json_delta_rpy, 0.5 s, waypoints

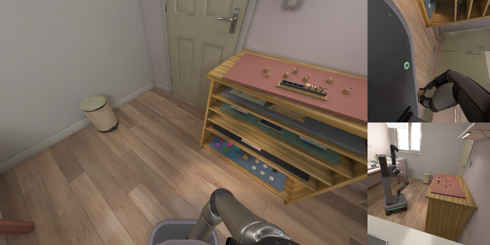R 12 -134 302, -56 -10 -82, 17 -99 0, 4, tips 12 27 104, 14 51 105, 6 37 54, -8 35 48. Base. Head 0 48. Camera 129 -1 1216, 67 0 -74, 0 -100 0

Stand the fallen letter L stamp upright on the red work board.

{"arm": {"position": {"x": 5.9, "y": 1.4, "z": 23.4}, "rotation": {"roll": -0.1, "pitch": 0.2, "yaw": 0.0}, "grip": 0.00, "thumb": {"thumb_x": 2.0, "thumb_y": 10.0, "thumb_z": -3.0}, "index": {"index_x": 1.0, "index_y": -9.5, "index_z": -3.6}, "middle": {"middle_x": 0.0, "middle_y": 1.0, "middle_z": -0.9}, "ring": {"ring_x": 0.0, "ring_y": 0.9, "ring_z": -0.9}}, "base": {"forward": 0.2, "left": -0.1, "turn_left": 0.0}}
